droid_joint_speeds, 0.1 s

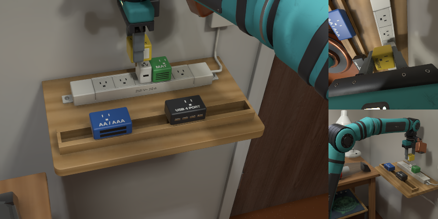R joints -4 17 80 0 83 105, 826 55 123, -1 0 -100, 98 -19 -1, 43. Camera 177 355 621, 63 -37 -68, -46 -88 5

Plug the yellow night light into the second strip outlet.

[-0.03, 0.06, 0.10, 0.00, -0.16, 0.03, 0.70]
